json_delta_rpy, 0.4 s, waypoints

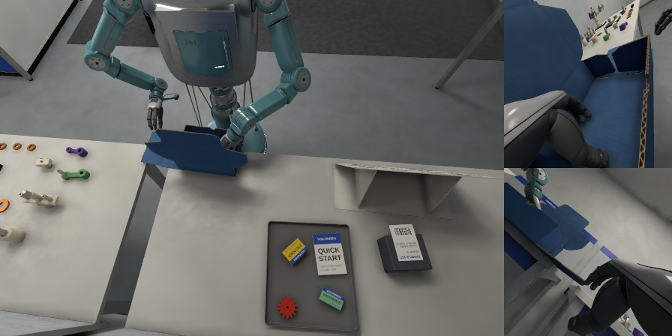R 289 -256 805, 82 7 -56, 56 5 83, 63, tips 15 8 124, 21 86 126, 4 86 126. L 450 69 837, -7 -10 -99, -72 70 -2, 64, tips 16 -5 124, 21 -85 125, 4 -83 124. Base. Camera 965 271 1791, -44 -7 -90, -7 100 -5

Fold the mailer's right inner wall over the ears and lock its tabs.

{"right": {"position": {"x": 23.0, "y": 21.3, "z": -42.6}, "rotation": {"roll": 0.0, "pitch": 0.0, "yaw": -0.5}, "thumb": {"thumb_x": 0.1, "thumb_y": 0.1, "thumb_z": 0.0}, "index": {"index_x": 0.1, "index_y": 0.0, "index_z": 0.0}, "middle": {"middle_x": 0.0, "middle_y": 0.4, "middle_z": -0.3}}, "left": {"position": {"x": -2.2, "y": 1.8, "z": -11.8}, "rotation": {"roll": -0.2, "pitch": 0.2, "yaw": -0.2}, "grip": 0.63, "thumb": {"thumb_x": -1.0, "thumb_y": -7.1, "thumb_z": 0.3}, "index": {"index_x": 0.0, "index_y": -0.2, "index_z": 0.0}, "middle": {"middle_x": 1.0, "middle_y": -5.0, "middle_z": 2.1}}, "base": {"forward": 0.0, "left": -0.1, "turn_left": 0.0}}
